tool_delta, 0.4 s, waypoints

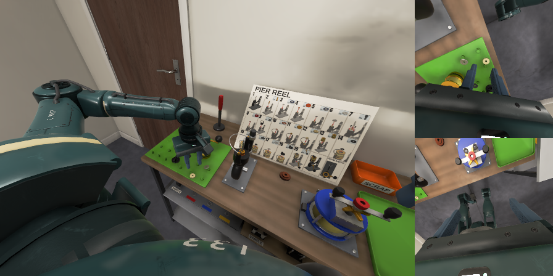R 296 167 52, 0 100 0, 80 0 -60, 110. L -49 399 336, 0 100 0, -92 0 -39, 32. Base. Head 37 40. Camera 484, 0 64 77, 100 0 0

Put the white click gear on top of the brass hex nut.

R500500500 L495507565500499498500 B500500500 E499500
